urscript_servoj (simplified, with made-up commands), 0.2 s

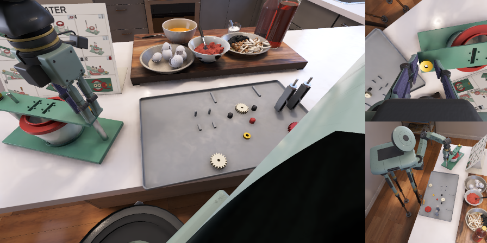R joints -63 117 59 116 51 102 -4, 566 -40 151, 0 0 -100, 88 48 0, 38. Torso joints 613. Base. Head -40 50. Camera 214 -49 423, 49 -41 -77, -64 -76 0
servoj([-1.0962, 2.0484, 1.0292, 2.0188, 0.8915, 1.7865, -0.0624])
rq_move(174)
set_torso([0.613])
set_base([0.000, 0.000, 0.0000])
set_head([-0.6998, 0.8808])

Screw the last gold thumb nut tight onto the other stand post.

servoj([-1.1002, 2.0535, 1.0253, 2.0234, 0.8848, 1.7826, -0.5537])
set_base([0.000, 0.000, 0.0002])
